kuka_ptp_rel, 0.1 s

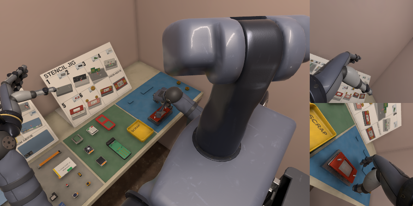R joints -6 19 6 121 -4 -78 -6, 448 -392 66, -1 -46 -89, 100 -1 0, 73, tips 15 5 125, 23 92 126, 6 93 125, -10 41 66, -21 39 60. L joints 32 13 -4 113 60 -52 51, 587 75 441, 18 -98 -9, -95 -15 -29, 96, tips 15 12 123, 21 -106 124, 4 -106 125, -13 -107 122, -28 -104 102. Torso joints 797. Base. Camera -1 225 824, 46 -55 -70, -77 -64 0

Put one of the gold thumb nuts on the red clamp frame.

R: PTP_REL {A1 -0.30, A2 2.38, A3 3.72, A4 -2.22, A5 6.05, A6 1.77, A7 -1.94}
R: GRIP(52.5)
R: SET_thumb({thumb_x 0.1, thumb_y 5.1, thumb_z -0.2})
R: SET_index({index_x 0.1, index_y -2.8, index_z -0.5})
R: SET_middle({middle_x 0.0, middle_y -3.0, middle_z 0.0})
L: PTP_REL {A1 -0.04, A2 0.06, A3 0.08, A4 0.01, A5 0.13, A6 0.00, A7 -0.05}
